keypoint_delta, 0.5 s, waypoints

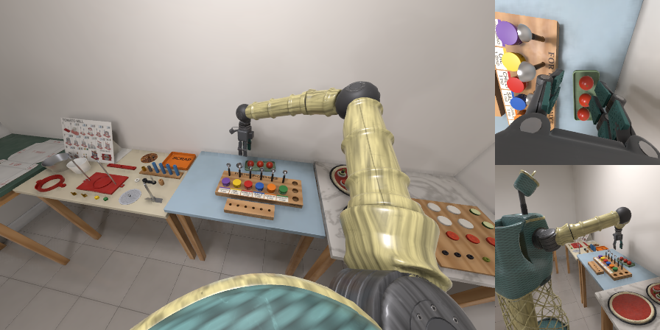R -16 584 798, 0 100 0, 35 0 94, 57. Base. Head -24 41. Camera 741, 0 66 75, 100 0 0

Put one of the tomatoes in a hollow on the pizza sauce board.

R535574525495500505508499499 B500500500
